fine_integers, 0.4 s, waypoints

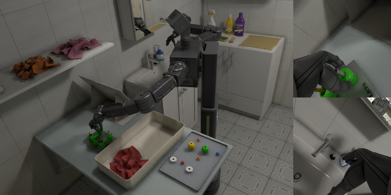R 273 -536 206, 0 0 -100, 90 -43 0, 81, tips 13 -10 103, 18 89 104, 3 90 105, -11 90 102, -24 88 86. L 539 458 53, -2 1 -100, -94 35 3, 30, tips 14 -18 104, 21 -60 105, 5 -60 105, -8 -34 51, -17 -33 46. Base. Camera -205 1449 1038, 30 -78 -55, -95 -29 -11
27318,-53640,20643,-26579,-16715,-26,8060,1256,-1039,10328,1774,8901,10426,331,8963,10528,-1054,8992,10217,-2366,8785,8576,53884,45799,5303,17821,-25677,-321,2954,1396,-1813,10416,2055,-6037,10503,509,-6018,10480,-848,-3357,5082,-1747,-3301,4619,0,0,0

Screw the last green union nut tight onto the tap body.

27319,-53647,20645,-26590,-16719,-35,8060,1252,-1034,10329,1776,8898,10428,330,8961,10529,-1056,8989,10218,-2367,8783,8577,53951,45718,5354,5801,-30806,-17,1506,1396,-3515,9990,1883,-4895,10221,492,-4945,10182,-853,-3411,4917,-1756,-3304,4391,-8,0,3
